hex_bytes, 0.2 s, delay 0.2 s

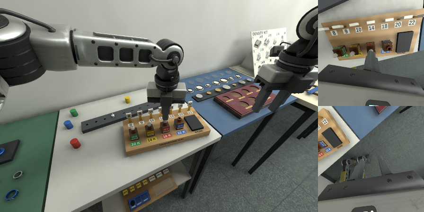R 308 238 287, 0 100 0, 100 0 4, 40. L 22 309 327, 0 100 0, 100 0 -6, 0. Base. Camera 1239, 0 63 78, 100 0 0

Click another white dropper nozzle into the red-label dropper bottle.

800800800800800800A257FF7FF828800800800FFF800800800
